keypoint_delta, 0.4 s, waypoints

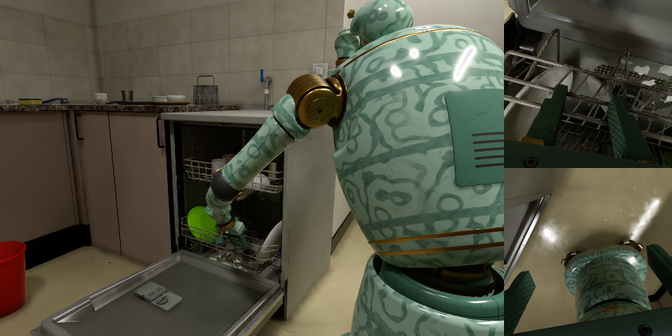R 312 17 1067, 0 100 0, 98 0 22, 110. L -45 555 1134, 36 85 39, -82 8 57, 40. Camera 743, 0 21 98, 100 0 0

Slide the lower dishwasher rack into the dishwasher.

R500500500 L525504538508492510508493510
